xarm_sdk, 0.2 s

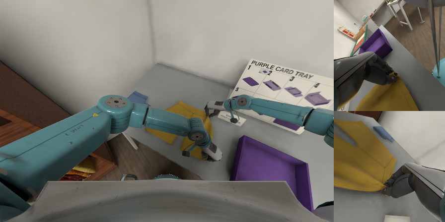R 501 -257 22, 4 5 -100, 60 80 6, 0, tips 15 34 125, 21 49 125, 4 49 126. L 249 -193 29, 1 1 -100, 42 91 1, 0, tips 15 -37 126, 22 -52 126, 3 -50 127. Base. Head 0 55. Camera 124 0 602, 57 0 -82, 0 -100 0
right.set_servo_cartesian([501.4, -257.0, 22.3, 176.7, 0.0, 143.1])
right.set_gripper_position(0)
right.move_thumb(15.4, 34.4, 125.4)
right.move_index(20.7, 48.9, 125.2)
right.move_middle(4.0, 48.7, 125.9)
left.set_servo_cartesian([248.6, -193.3, 29.1, 179.3, 0.4, 155.3])
left.set_gripper_position(0)
left.move_thumb(14.8, -36.9, 125.8)
left.move_index(22.3, -51.6, 125.9)
left.move_middle(3.5, -50.1, 126.8)
base.move(0.0, 0.0, 0.0)
head.move(0.0, 55.1)

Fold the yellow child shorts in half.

right.set_servo_cartesian([503.4, -253.2, 30.3, 177.1, 0.3, 143.1])
right.move_thumb(17.6, 58.9, 116.4)
right.move_index(19.3, 34.3, 118.6)
right.move_middle(4.7, 40.8, 121.7)
left.set_servo_cartesian([251.3, -186.6, 45.1, 180.7, -0.1, 155.3])
left.move_thumb(17.4, -63.0, 115.8)
left.move_index(19.9, -38.1, 120.2)
left.move_middle(4.7, -41.3, 122.1)
